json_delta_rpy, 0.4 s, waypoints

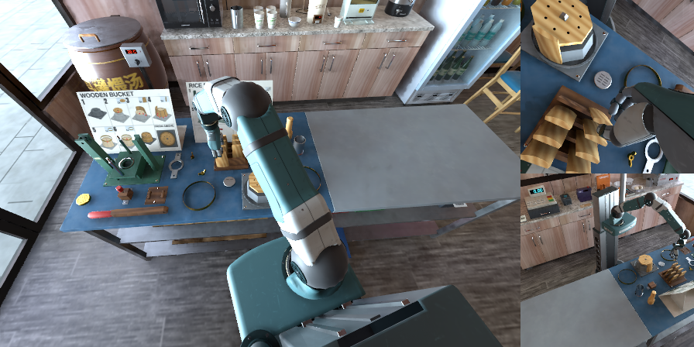R 656 103 157, 53 -28 -80, -71 38 -60, 11, tips 17 47 122, 22 72 100, 5 75 105. Base. Head -19 56. Camera 8 150 835, 53 -19 -83, -33 -94 0

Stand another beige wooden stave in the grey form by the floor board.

{"arm": {"position": {"x": 13.3, "y": 11.2, "z": -36.3}, "rotation": {"roll": 0.0, "pitch": -0.1, "yaw": 13.1}, "thumb": {"thumb_x": 0.1, "thumb_y": 0.1, "thumb_z": 0.0}, "index": {"index_x": 0.0, "index_y": -0.3, "index_z": 0.0}, "middle": {"middle_x": 0.0, "middle_y": -0.6, "middle_z": -0.1}}, "head": {"pan": 0.1, "tilt": 0.0}}
